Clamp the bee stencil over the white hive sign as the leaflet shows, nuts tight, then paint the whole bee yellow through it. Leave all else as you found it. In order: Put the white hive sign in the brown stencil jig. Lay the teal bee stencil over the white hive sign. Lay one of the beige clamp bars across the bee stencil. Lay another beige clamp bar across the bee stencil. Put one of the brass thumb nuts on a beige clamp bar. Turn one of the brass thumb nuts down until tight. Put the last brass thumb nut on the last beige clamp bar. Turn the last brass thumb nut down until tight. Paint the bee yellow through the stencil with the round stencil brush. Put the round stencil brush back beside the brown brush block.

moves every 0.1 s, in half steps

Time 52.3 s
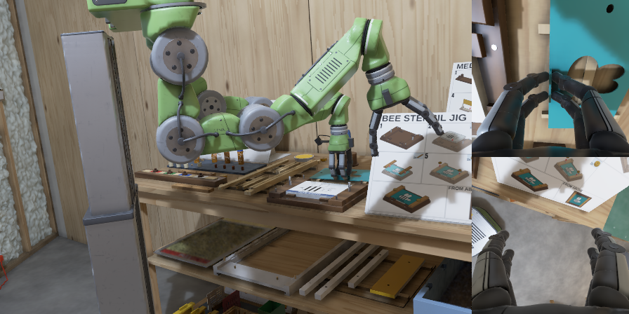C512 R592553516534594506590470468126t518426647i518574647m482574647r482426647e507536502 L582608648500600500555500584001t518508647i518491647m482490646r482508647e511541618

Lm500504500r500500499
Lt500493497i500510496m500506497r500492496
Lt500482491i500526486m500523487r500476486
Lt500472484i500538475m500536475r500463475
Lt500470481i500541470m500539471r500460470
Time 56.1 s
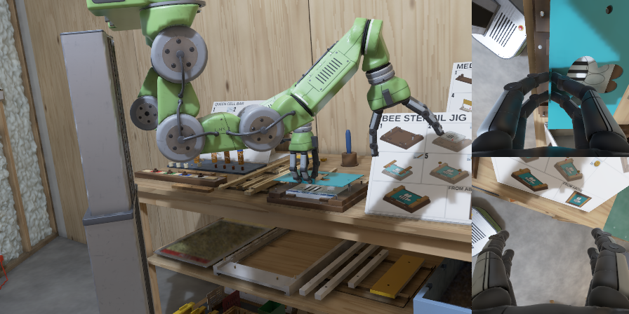C512 R592553516534594506590470468126t518426647i518574647m482574647r482426647e507536502 L544594598501600502563498577000t518506646i518493646m482493645r482506645e469551594

L497510499503500498500
L497512499
L497514499
L500520500
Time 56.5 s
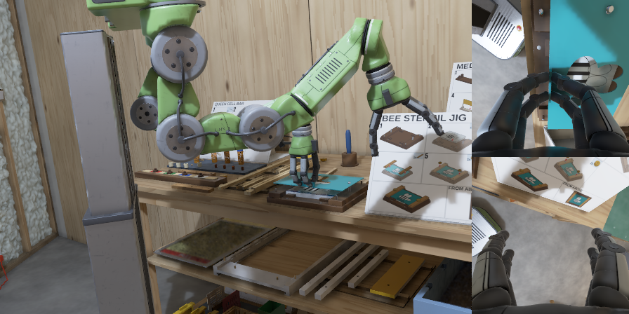C512 R592553516534594506590470468126t518426647i518574647m482574647r482426647e507536502 L544597598501600503563497577000t518506646i518493646m482493645r482506645e468553593

L500524500
L498526501
L497524499
L497514499
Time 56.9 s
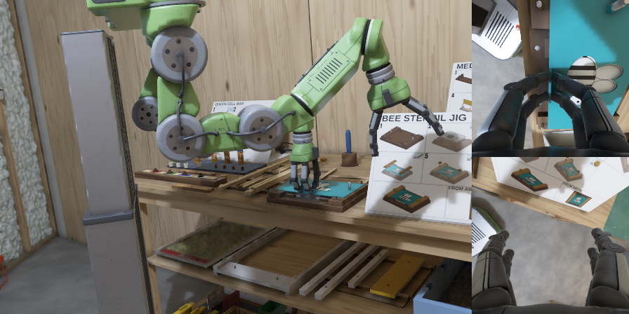C512 R592553516534594506590470468126t518426647i518574647m482574647r482426647e507536502 L544603598501600503563497577000t518506646i518493646m482493645r482506645e468556593

L497504499
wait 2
Lt500485492i500524487m500521489r500478488
Lt500499500i500501500m500501500r500499500
Lt500501500i500499500m500499500r500501500
Lt500501500i500499500m500499500r500501500
Lt500501499i500499499m500499499r500501499
Lt500502499i500498499m500498499r500502499
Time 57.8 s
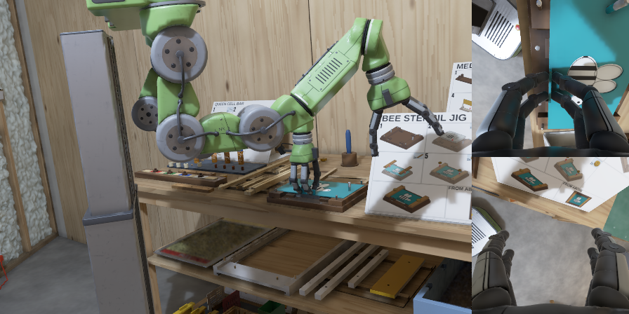C512 R592553516534594506590470468126t518426647i518574647m482574647r482426647e507536502 L544603598502600503563497577003t518509646i518490646m482490646r482509646e468556593

Lt500508500i500493500m500493500r500508500
Lt500509500i500493500m500492500r500509500
Lt500509501i500495501m500495501r500507501
Lt500506501
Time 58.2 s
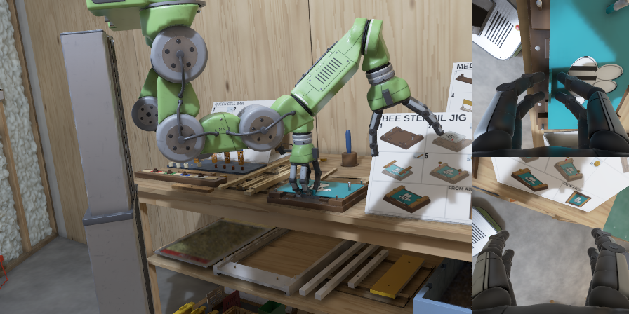C512 R592553516534594506590470468126t518426647i518574647m482574647r482426647e507536502 L544603598502600503563497577018t518518646i518484646m482483646r482516646e468556593

L498488501i500497501m500498501r500504501
L498468504i500498500
L499450522501500497500t500505500i500493500m500493500r500507500
L501438550501500495500t500510500i500488500m500488500r500511500
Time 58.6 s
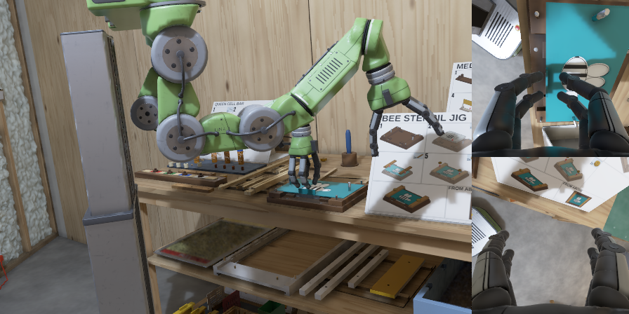C512 R593553516534594506590470468126t518426647i518574647m482574647r482426647e507536502 L544596601503600503563496577027t518522647i518479647m482479647r482521646e468553594

L498440577500500493500t500512500i500486500m500486500r500513500
L493450596500500493500
L483466607501500495500
L472480608502500496500
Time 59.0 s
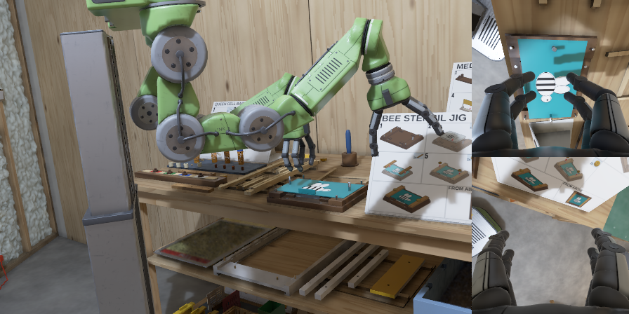C512 R592553516534594506590470468126t518426647i518574647m482574647r482426647e507536502 L543587621508600503563493577049t518533647i518467647m482468647r482532647e468549597

L461492605
L453496603
L445498601504500502500
L441498598
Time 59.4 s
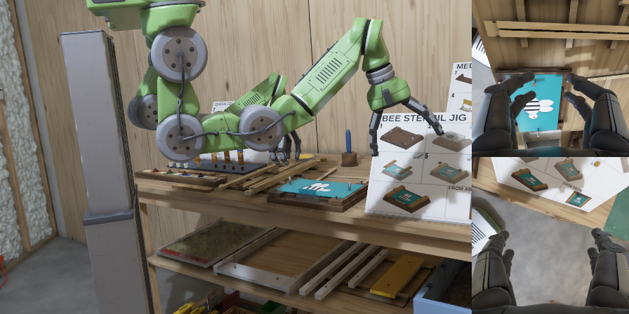C512 R592553516534594506590470468126t518426647i518574647m482574647r482426647e507536502 L533586643508600504563492577050t518533647i518467647m482467647r482533647e467548601

L434500595504500502500
L432500590505500501500e492506518
L427500586505500501500e491510517
L420498582505500501500e490506515
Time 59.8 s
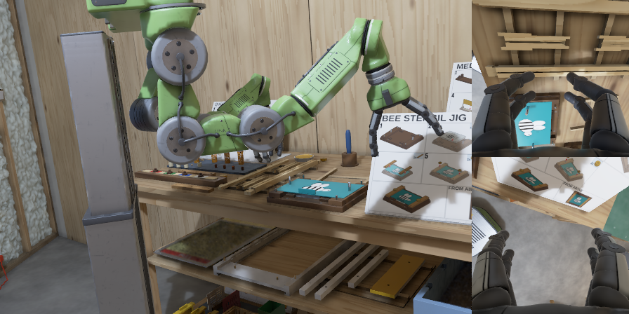C512 R592553516534594506590470468126t518426647i518574647m482574647r482426647e508537502 L519586662507600506563491577050t518533647i518467647m482467647r482533647e465548605

L415498576506500503500e487498514
L412500571506500503500e483500507
L406500565508500502500e483502507
L403500560509500504500
